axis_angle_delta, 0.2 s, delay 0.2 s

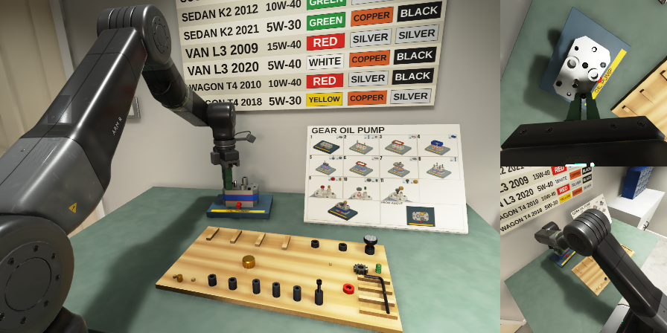R 733 -12 95, 0 1 -100, -77 -64 0, 9. Base. Camera -94 -308 410, 93 25 -28, 24 -97 -5

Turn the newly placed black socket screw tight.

position: 0.0 -0.2 -0.1; rotation: -0.01 0.00 -1.00 52.1; gripper: 0.0
base: 0.0 0.0 0.0
